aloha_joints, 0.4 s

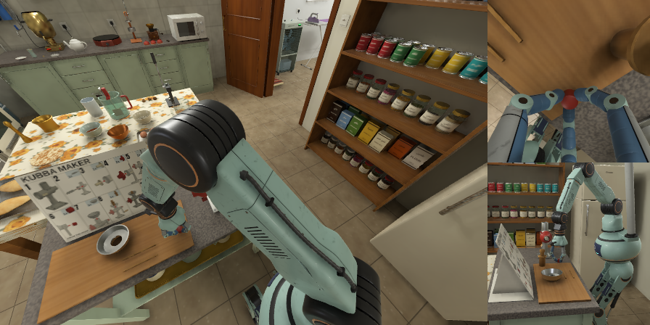R joints -34 38 105 -5 30 107, 388 287 43, -1 3 -100, 35 -94 -3, 17, tips 0 -15 145, 15 8 145, -14 8 145. Torso joints 282. Base. Camera 42 174 731, 59 -31 -75, -47 -88 0
[-0.592, 0.660, 1.833, -0.080, 0.532, 1.872, 0.12, 0.000, -0.015, 0.145, 0.015, 0.008, 0.145, -0.014, 0.008, 0.145, 0.282, 0.000, 0.000, 0.000]

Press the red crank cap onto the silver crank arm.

[-0.419, 0.468, 2.045, 0.476, 0.551, 1.249, 0.01, 0.000, 0.005, 0.134, -0.009, -0.005, 0.128, 0.012, -0.007, 0.127, 0.282, 0.000, 0.000, 0.000]
